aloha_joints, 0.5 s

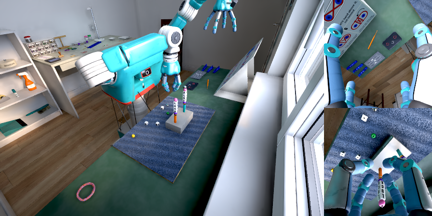R joints 118 63 -73 103 -64 100 -107, 449 -187 179, 0 -1 -100, 100 -10 1, 25, tips 0 -19 123, 19 0 123, 0 19 123, -19 0 123. L joints 149 35 -117 35 -37 116 -62, 521 162 368, 0 0 -100, 0 -100 0, 126, tips 0 73 123, 73 0 123, 0 -73 123, -73 0 123. Torso joints 202. Base. Camera 767 -691 514, -48 64 -60, 82 57 -5
[2.607, 0.612, -2.038, 0.608, -0.652, 2.016, -1.083, 1.00, 0.000, 0.073, 0.123, 0.073, 0.000, 0.123, 0.000, -0.073, 0.123, -0.073, 0.000, 0.123, 2.051, 1.108, -1.267, 1.790, -1.115, 1.750, -1.860, 0.19, 0.000, -0.019, 0.123, 0.019, 0.000, 0.123, 0.000, 0.019, 0.123, -0.019, 0.000, 0.123, 0.202, 0.000, 0.000, 0.000]

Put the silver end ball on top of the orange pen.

[2.608, 0.610, -2.038, 0.603, -0.653, 2.020, -1.084, 1.00, 0.000, 0.073, 0.123, 0.073, 0.000, 0.123, 0.000, -0.073, 0.123, -0.073, 0.000, 0.123, 1.943, 1.002, -1.292, 2.064, -1.224, 1.559, -1.882, 0.19, 0.000, -0.019, 0.123, 0.019, 0.000, 0.123, 0.000, 0.019, 0.123, -0.020, 0.000, 0.123, 0.201, 0.000, 0.000, 0.000]
